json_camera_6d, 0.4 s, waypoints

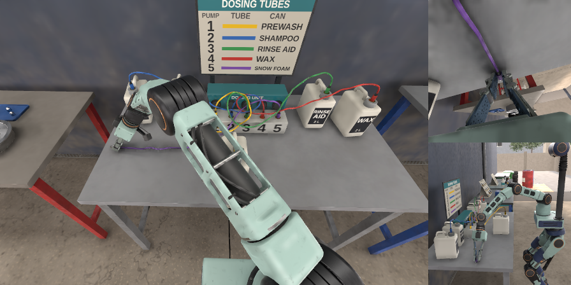R -410 11 852, -58 49 65, -10 75 -65, 14. Base. Camera 1450, 0 -66 -75
{"arm": {"position": [-0.410, 0.011, 0.852], "rotation": [0.806, 0.445, 0.390, -0.097, 0.750, -0.655], "gripper": 0.014}, "base": [0.000, 0.000, 0.000]}

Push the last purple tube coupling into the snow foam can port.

{"arm": {"position": [-0.408, 0.006, 0.846], "rotation": [0.805, 0.445, 0.391, -0.098, 0.751, -0.653], "gripper": 0.000}, "base": [0.000, 0.000, 0.000]}
